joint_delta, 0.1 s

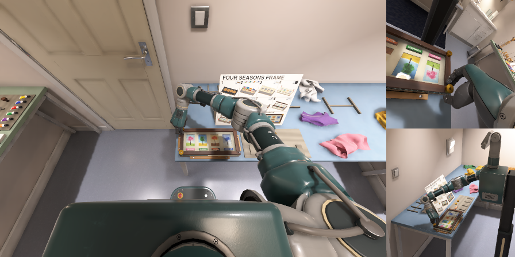R joints 61 7 -86 55 100 -87 -114, 468 60 833, 1 -1 -100, -93 36 -1, 27, tips 15 25 124, 23 67 125, 6 69 125, -10 43 56, -22 42 51. Torso joints 792. Base. Head 0 62. Camera 119 -1 1494, 47 0 -88, 0 -100 0

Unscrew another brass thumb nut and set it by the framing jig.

R470594528625503651735501t500500500i500500500m500501500r500498503l501498503
